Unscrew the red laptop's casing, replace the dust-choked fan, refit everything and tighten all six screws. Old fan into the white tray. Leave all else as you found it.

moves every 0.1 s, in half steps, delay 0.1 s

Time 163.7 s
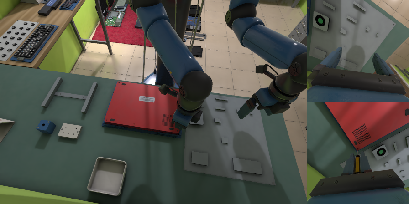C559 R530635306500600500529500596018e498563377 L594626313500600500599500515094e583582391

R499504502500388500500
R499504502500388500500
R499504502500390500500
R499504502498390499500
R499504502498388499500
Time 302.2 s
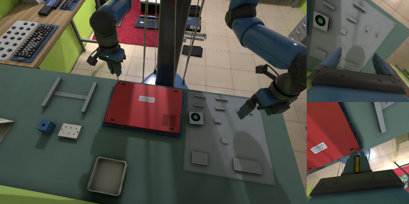C559 R465634365500600500417500555018e474585444 L594626313500600500599500515094e583582391

R502500501500610500500
R500498500500608500500
R500498500500608500500
R500500500500610500500
R500500500500610500500
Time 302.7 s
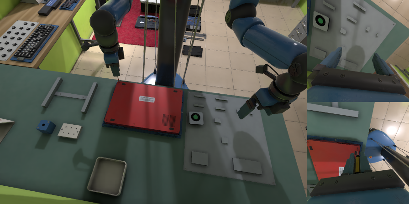C559 R465634365500600500505500600018e474585444 L594626313500600500599500515094e583582391

R500500500500608500500
R500500500500608500500
R498500499500608500500
R498498499500610500500
R500498500500610500500
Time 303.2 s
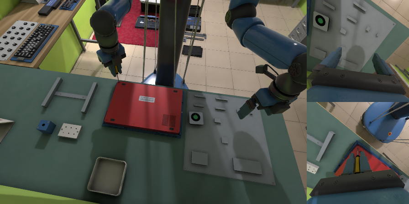C559 R465634365500600500583500555018e474585444 L594626313500600500599500515094e583582391

R500500500500608500500
R500500500500608500500
R499500502500610500500
R499500502500610500500
R500500500500610500500
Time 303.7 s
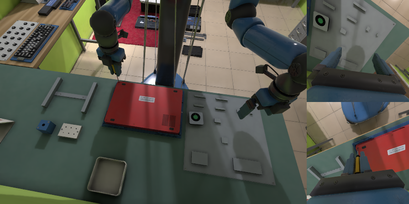C559 R465634365500600500590500455018e474585444 L594626313500600500599500515094e583582391

R500498500500608500500
R500498500498608499500
R499500502498610499500
R499500502500610500500
R500498500500608500500
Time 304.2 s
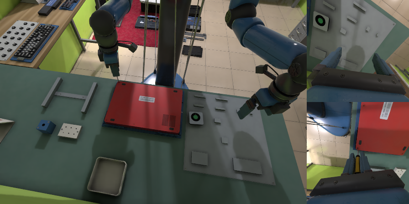C559 R464634365500600500496500400018e474585444 L594626313500600500599500515094e583582391

R502500501500608500500
R502500501500610500500
R500500500500610500500
R500500500500610500500
R500502500500602500500
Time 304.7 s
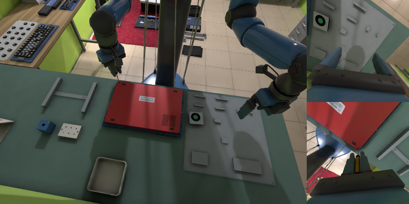C559 R465634365500600500412500453018e474585444 L594626313500600500599500515094e583582391

R500504500500562500500
R500506500500514500500
R499504502500458500500
R499504502500412500500
R499504502500392500500
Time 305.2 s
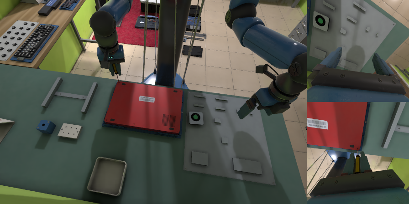C559 R465635365500600500405500467018e474585444 L595626313500600500599500515094e583582391

R500504500502388501500
R500504500502388501500
R499504502500388500500
R499504502500388500500
R500504500500388500500
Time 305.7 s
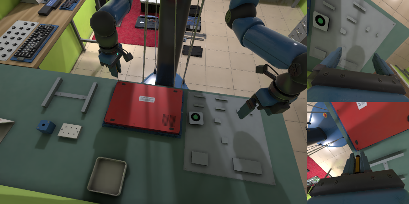C559 R465635365500600499481499402018e474585444 L595626313500600500599500515094e583582391

R500504500502388501500
R498504499502390501500
R498504499500390500500
R499504502500388500500
R500504500500388500500
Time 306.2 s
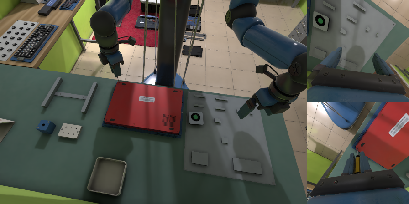C559 R465635365500600500575500434018e474585444 L595626313500600500599500515094e583582391

R500504500500388500500
R500504500500388500500
R500504500500388500500
R500504500500388500500
R500504500500388500500
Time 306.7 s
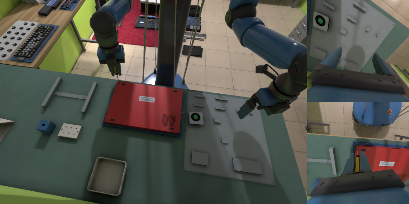C559 R465635365500600500595500532018e474585444 L595626313500600500599500515094e583582391

R500504500500388500500
R500504500500388500500
R500504500500390500500
R500504500500390500500
R499504502498388499500
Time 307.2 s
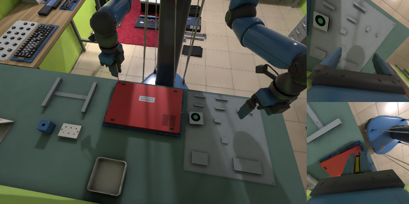C559 R465635365500600500521500598018e474585444 L595626313500600500599500515094e583582391

R499504502498388499500
R500504500500388500500
R500504500500388500500
R500504500500388500500
R500504500500396500500
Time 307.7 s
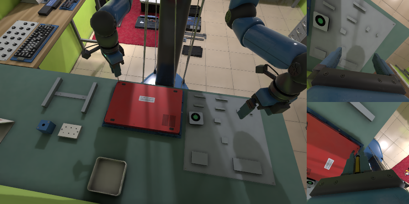C559 R465635365500600500426500567018e474585444 L595626313500600500599500515094e583582391

R500504500500434500500
hold
hold
hold
R500500500
R500494500501506498500
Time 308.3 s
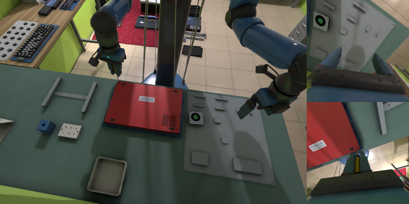C559 R465635365499600500406499534018e474585444 L595626313500600500599500515094e583582391

R500494500500544500500
R500498500500586500500
R499500502500604500500
R500498500500608500500
R500498500500610500500
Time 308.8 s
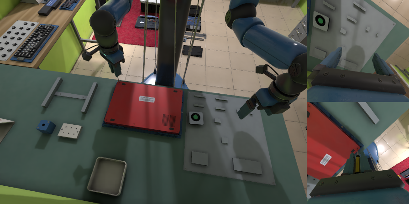C559 R465634365500600500437500578018e474585444 L594626313500600500599500515094e583582390

R500500500500610500500
R500500500500608500500
R500500500500608500500
R500500500500610500500
R500500500500610500500
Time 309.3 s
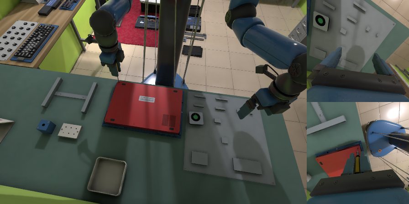C559 R465634365500600500535500593018e474585444 L594626313500600500599500515094e583582391

R500500500500608500500
R500498500500608500500
R500498500500610500500
R500500500500610500500
R500500500500610500500
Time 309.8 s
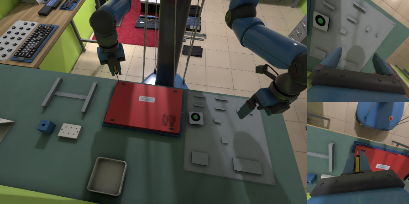C559 R465634365500600500600500506018e474585444 L594626313500600500599500515094e583582391

R500500500500610500500
R500500500500608500500
R500500500500608500500
R499498502500608500500
R499498502500610500500
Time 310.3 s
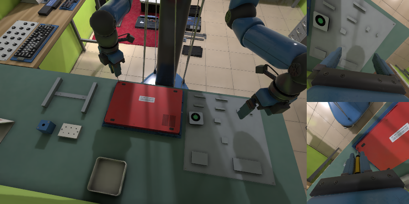C559 R465634365500600500555500417018e474585444 L594626313500600500599500515094e583582391

R499500502500610500500
R500500500500610500500
R500500500498608499500
R500500500500608500500
R502500501500610500500
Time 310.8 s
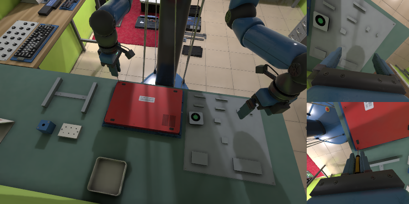C559 R464634365500600500465500406018e474585444 L594626313500600500599500515094e583582391

R502500501499610502500
R499500502499608502500
R500500500500602500500
R500504500500564500500
R500506500500514500500
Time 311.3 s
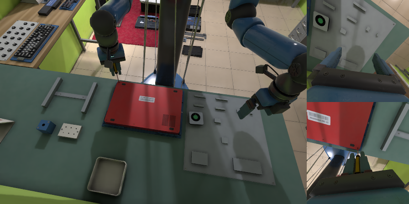C559 R465634365500600500401500486018e474585444 L594626313500600500599500515094e583582391

R500504500500456500500
R500504500500412500500
R500504500500392500500
R500504500501388498500
R500504500501388498500
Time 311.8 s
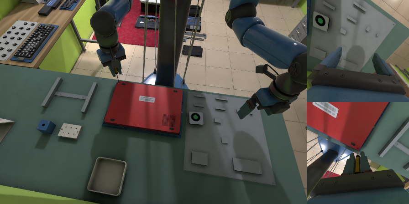C559 R465635365499600500427499432018e474585444 L595626313500600500599500515094e583582391

R500504500500390500500
R500504500500390500500
R500504500500388500500
R500504500500388500500
R500504500500388500500
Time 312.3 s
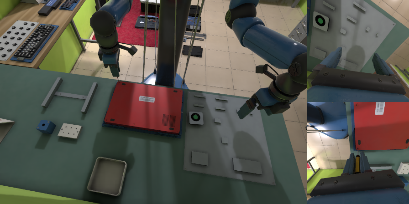C559 R465635365500600499522499402018e474585444 L595626313500600500599500515094e583582391

R500504500502388501500
R500504500502388501500
R500504500500388500500
R499504502500388500500
R500504500500388500500
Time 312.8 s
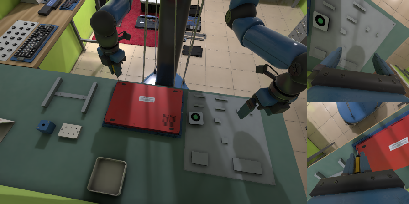C559 R465635365500600499595500470018e474585444 L595626313500600500599500515094e583582391

R500504500502390501500
R500504500502390501500
R499504502500388500500
R499504502500388500500
R500504500500388500500
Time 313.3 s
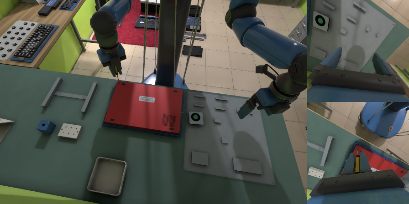C559 R465635365500600500574500567018e474585444 L595626313500600500599500515094e583582391

R500504500500388500500
R500504500500388500500
R500504500500388500500
R499504502500388500500
R499504502500388500500
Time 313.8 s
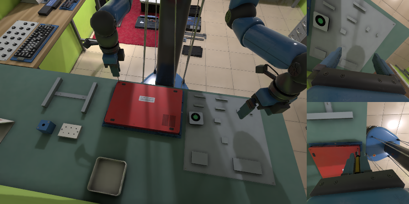C559 R465635365500600500479500598018e474585444 L594626313500600500599500515094e583582391

R499504502500390500500
R500504500500388500500
R500504500500396500500
R500504500501434498500
hold
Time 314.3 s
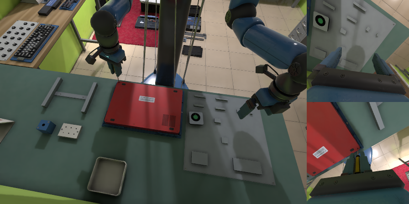C559 R465635365499600500407499538018e474585444 L594626313500600500599500515094e583582391

hold
R500504500500498500500
hold
R500500500
R500494500500506500500
R500494500500546500500
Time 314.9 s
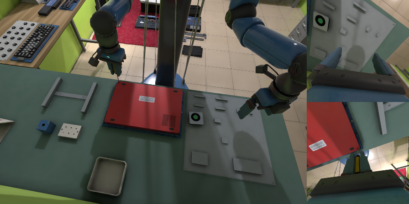C559 R465634365500600500407500536018e474585444 L594626313500600500599500515094e583582391

R500498500500586500500
R500500500500604500500
R500500500500608500500
R500500500500610500500
R500498500500610500500
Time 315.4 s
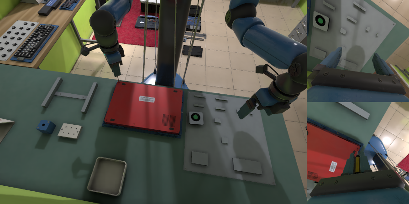C559 R465634365500600500464500593018e474585444 L595626313500600500599500515094e583582391

R500498500500608500500
R500500500500608500500
R500500500500610500500
R500500500500610500500
R500500500500608500500
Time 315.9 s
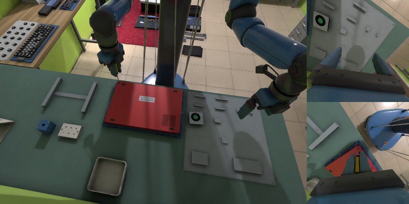C559 R465634365500600500571500571018e474585444 L594626313500600500599500515094e583582391

R500500500500608500500
R500498500500610500500
R500498500500610500500
R500500500500608500500
R500500500500608500500
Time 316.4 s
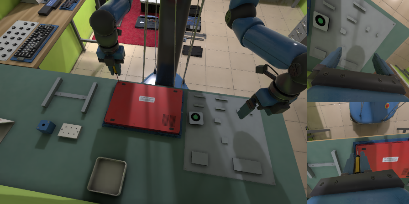C559 R465634365500600500599500485018e474585444 L594626313500600500599500515094e583582391

R500500500500610500500
R499500502500610500500
R499500502500608500500
R499498502500610500500
R500498500500610500500
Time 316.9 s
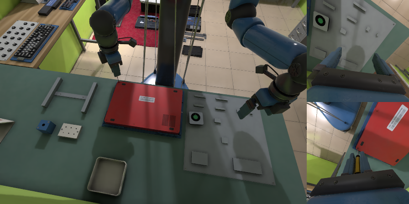C559 R464634365500600500527500404018e474585444 L594626313500600500599500515094e583582391

R500500500500610500500
R500500500500608500500
R500500500500608500500
R502500501499610502500
R501502503499602502500
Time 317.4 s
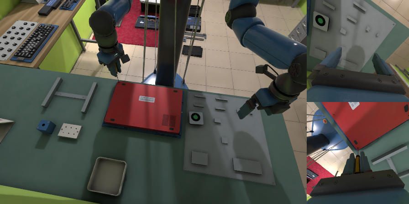C559 R465634365500600500430500428018e474585444 L594626313500600500599500515094e583582391

R499504502500562500500
R500506500500514500500
R500504500500458500500
R500504500498412499500
R500504500500392500500
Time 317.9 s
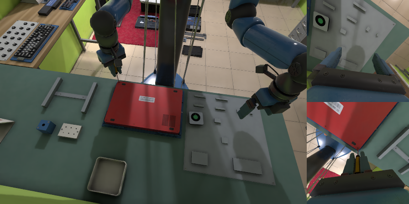C559 R464635366500600500434499425018e474585444 L595626313500600500599500515094e583582391

R501504498500388500500
R501504498501388498500
R500504500501390498500
R500504500501388498500
R500504500500388500500
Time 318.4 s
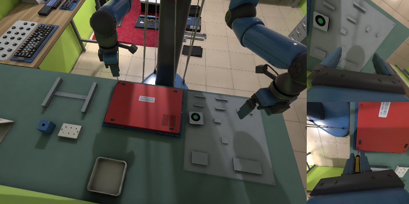C559 R464635365500600500532500405018e474585444 L594626313500600500599500515094e583582391

R502504501500388500500
R502504501500388500500
R502504501503388499500
R500504500503388499500
R502504501502388501500
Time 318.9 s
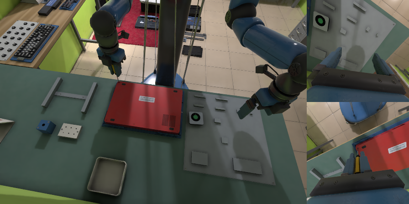C559 R465635365500600500598500480018e474585444 L594626313500600500599500515094e583582391

R501504503500388500500
R501504503500388500500
R499504502502390501500
R499504502502390501500
R499504502502388501500
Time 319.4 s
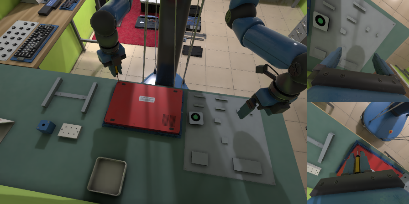C559 R465635365500600499567501574018e474585444 L595626313500600500599500515094e583582391

R499504502500388500500
R499504502500388500500
R499504502502388501500
R499504502502388501500
R499504502500388500500
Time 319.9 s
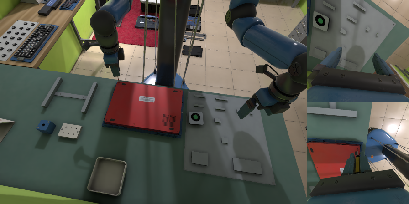C559 R465635365500600500469500595018e474585444 L595626313500600500599500515094e583582391

R499504502500388500500
R499504502500388500500
R497504501500396500500
R498504499500434500500
hold
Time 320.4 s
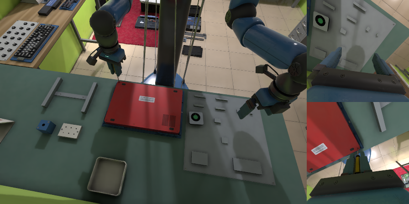C559 R465635366500600500407501538018e474585444 L595626313500600500599500515094e583582391

R500504500
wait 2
R500500500
R500496500
R500490500
R500486500
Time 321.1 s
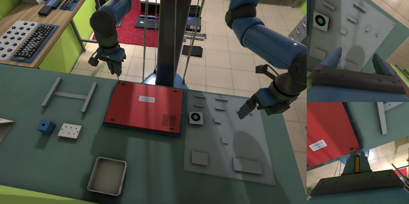C559 R465634365500600500406500534018e474585444 L594626313500600500599500515094e583582391

R502484501
R503482503
R500486504
R499494502
hold
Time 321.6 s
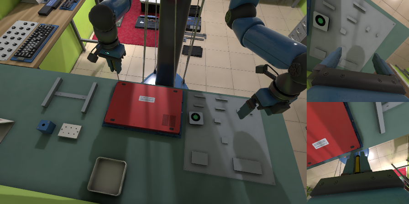C559 R465630366500600500406500534018e474585444 L595626313500600500599500515094e583582390

hold
R492500488500518500500
R482500475500540500500
R471500465500558500500
R463500457499570502500
